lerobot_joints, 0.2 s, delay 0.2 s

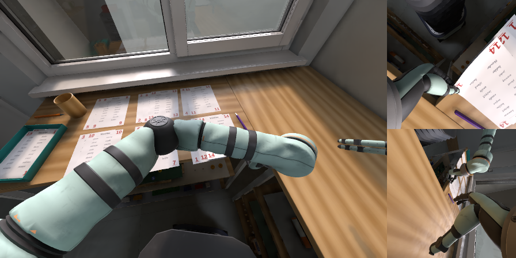R joints -6 74 40 111 139 -87 -66, 448 -424 129, 57 0 -82, 0 100 0, 81, tips 13 -20 99, 18 98 100, 3 99 100. L joints 99 0 -74 81 98 -123 -24, 470 -141 19, 83 22 -51, 49 13 86, 0, tips 13 -35 105, 14 -45 106, 6 -37 62. Torso joints 119. Base. Head 6 36. Camera 235 6 450, 59 9 -80, 10 -99 -3
{"right_j1.pos": -5.6, "right_j2.pos": 73.7, "right_j3.pos": 40.1, "right_j4.pos": 111.4, "right_j5.pos": 139.4, "right_j6.pos": -86.5, "right_j7.pos": -66.0, "right_grip.pos": 100, "right_thumb_x.pos": 13.0, "right_thumb_y.pos": -19.7, "right_thumb_z.pos": 98.8, "right_index_x.pos": 18.2, "right_index_y.pos": 98.1, "right_index_z.pos": 99.5, "right_middle_x.pos": 3.4, "right_middle_y.pos": 98.6, "right_middle_z.pos": 100.2, "left_j1.pos": 98.6, "left_j2.pos": 0.2, "left_j3.pos": -74.3, "left_j4.pos": 80.6, "left_j5.pos": 97.7, "left_j6.pos": -122.9, "left_j7.pos": -24.4, "left_grip.pos": 0, "left_thumb_x.pos": 12.8, "left_thumb_y.pos": -35.0, "left_thumb_z.pos": 105.4, "left_index_x.pos": 13.9, "left_index_y.pos": -45.2, "left_index_z.pos": 106.1, "left_middle_x.pos": 5.6, "left_middle_y.pos": -36.9, "left_middle_z.pos": 62.5, "t1.pos": 119.0, "forward.pos": 0.0, "left.pos": 0.0, "turn_left.pos": 0.0, "pan.pos": 6.1, "tilt.pos": 36.0}

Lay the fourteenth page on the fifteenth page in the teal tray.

{"right_j1.pos": -5.7, "right_j2.pos": 73.7, "right_j3.pos": 40.1, "right_j4.pos": 111.4, "right_j5.pos": 139.4, "right_j6.pos": -86.5, "right_j7.pos": -66.0, "right_grip.pos": 100, "right_thumb_x.pos": 13.2, "right_thumb_y.pos": -18.9, "right_thumb_z.pos": 99.1, "right_index_x.pos": 18.2, "right_index_y.pos": 98.2, "right_index_z.pos": 99.4, "right_middle_x.pos": 3.4, "right_middle_y.pos": 98.8, "right_middle_z.pos": 100.4, "left_j1.pos": 100.7, "left_j2.pos": 1.2, "left_j3.pos": -73.2, "left_j4.pos": 81.1, "left_j5.pos": 100.4, "left_j6.pos": -124.2, "left_j7.pos": -24.1, "left_grip.pos": 1, "left_thumb_x.pos": 12.9, "left_thumb_y.pos": -44.3, "left_thumb_z.pos": 102.7, "left_index_x.pos": 14.9, "left_index_y.pos": -36.5, "left_index_z.pos": 102.9, "left_middle_x.pos": 5.6, "left_middle_y.pos": -36.9, "left_middle_z.pos": 60.0, "t1.pos": 119.1, "forward.pos": 0.1, "left.pos": -0.2, "turn_left.pos": 0.0, "pan.pos": 6.1, "tilt.pos": 36.0}
